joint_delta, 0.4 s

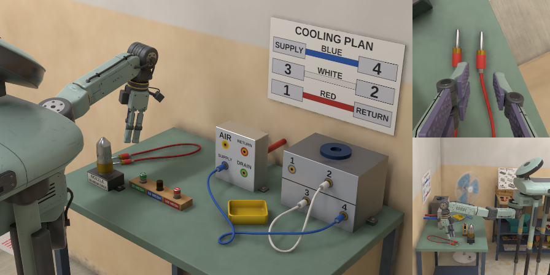R joints -46 104 87 48 -93 -112 -150, 803 265 76, -18 10 -98, 53 85 -1, 30. Torso joints 582. Base. Camera -546 -1005 917, 73 54 -42, 59 -81 0

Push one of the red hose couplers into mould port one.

R473507542548457543484500 B500500500
